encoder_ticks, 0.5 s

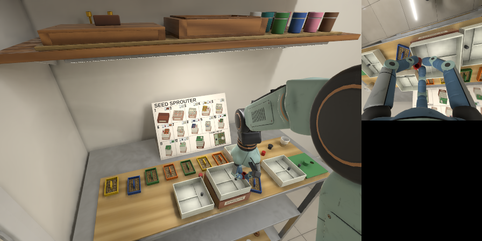R joints 17 9 112 -4 50 -60, 383 -149 142, -3 -10 -99, 69 71 -10, 13, tips 0 -17 146, 9 5 144, -14 9 146. Torso joints 235. Base. Head -16 34. Camera 59 186 662, 80 -23 -56, -28 -96 0
2245,2150,3317,1998,2621,1362,13,0,-17,146,9,5,144,-14,9,146,235,0,0,2048,1866,2436

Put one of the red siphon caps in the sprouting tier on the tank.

2245,2148,3315,1998,2627,1361,0,0,-11,143,6,4,142,-7,2,142,235,0,0,2048,1866,2436
